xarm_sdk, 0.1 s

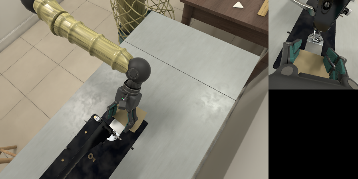R 552 -895 786, 1 -65 -76, -100 -1 0, 80. Camera 768 -964 1450, -34 29 -90, 79 60 -11
arm.set_servo_cartesian([551.6, -894.9, 786.3, -179.7, -40.6, -89.8])
arm.set_gripper_position(609)

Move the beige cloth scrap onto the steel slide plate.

arm.set_servo_cartesian([551.6, -925.9, 783.7, -179.7, -46.0, -89.8])
arm.set_gripper_position(605)
